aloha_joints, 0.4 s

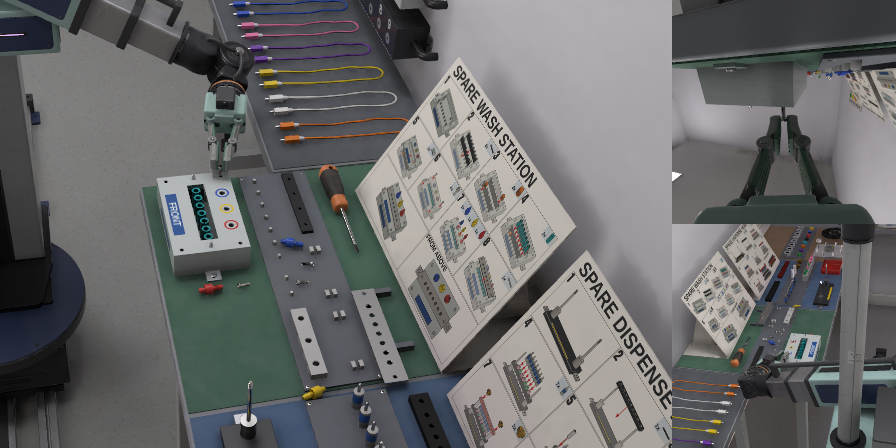R joints -72 67 63 63 -83 -83 -68, 435 459 75, 96 -24 -16, 24 97 0, 8. Torso joints 699. Base. Camera 1760 216 1137, -71 25 -66, 25 96 9
[-1.257, 1.171, 0.063, 0.063, -1.451, -1.447, -1.183, 0.08, 0.699, 0.000, 0.000, 0.000]

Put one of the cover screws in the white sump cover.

[-1.258, 1.165, 0.064, 0.064, -1.452, -1.447, -1.178, 0.00, 0.699, 0.000, 0.000, 0.000]
